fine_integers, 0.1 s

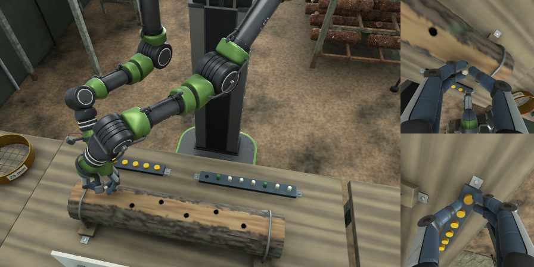R 455 -332 44, 0 0 -100, -85 -53 0, 19, tips 0 -18 145, 12 17 146, -12 17 146. L 631 -213 166, 1 -3 -100, 45 -89 3, 3, tips 0 10 145, 12 -10 146, -12 -10 146. Base. Camera 993 159 945, -61 -15 -78, -21 98 -2
45538,-33163,4381,27503,-15165,-14,1863,0,-1833,14529,1152,1740,14630,-1152,1740,14630,63091,-21305,16585,30235,7253,63,289,0,1040,14526,1152,-953,14638,-1152,-965,14586,0,0,0

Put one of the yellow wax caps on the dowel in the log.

45554,-33209,3275,27571,-15053,-17,1806,0,-1841,14526,1152,1787,14631,-1151,1787,14631,63129,-21358,15466,30441,7282,8,97,0,874,14520,1152,-856,14639,-1152,-877,14550,2,0,0
